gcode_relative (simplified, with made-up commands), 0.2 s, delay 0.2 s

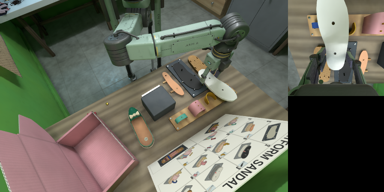R 632 227 887, 1 0 -100, 26 -97 0, 57. Base. Camera 945 -100 1441, -48 2 -88, 24 96 -11

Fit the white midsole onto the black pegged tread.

G91 G1 X-38.1 Y-24.7 Z-2.1 A0.0 B0.1 C-0.7 S48.0
